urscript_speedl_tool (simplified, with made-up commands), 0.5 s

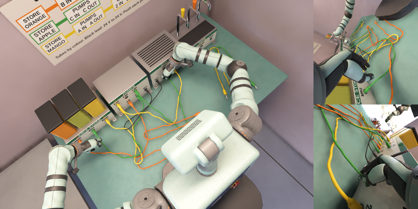R -44 1053 611, -8 99 9, -77 -1 -64, 3, tips 15 31 104, 19 45 106, 1 49 105. L -391 957 197, -7 99 10, -79 1 -61, 20, tips 12 -23 105, 18 -55 105, 3 -56 105. Base. Camera 1104, -10 92 39, 99 10 0

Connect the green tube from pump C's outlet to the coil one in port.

right: speedl(in_tool([0.002, 0.000, -0.013, 0.00, 0.00, 0.00]), a=5)
right: rq_move(179)
right: set_thumb([-0.010, -0.079, 0.028])
right: set_index([0.003, 0.060, 0.017])
right: set_middle([0.000, 0.037, 0.010])
left: speedl(in_tool([0.055, -0.142, 0.020, 0.07, 0.04, 0.65]), a=5)
left: rq_move(193)
left: set_thumb([0.000, 0.000, 0.000])
left: set_index([0.000, 0.000, 0.000])
left: set_middle([0.000, 0.000, 0.000])
set_base([0.000, 0.000, 0.000])
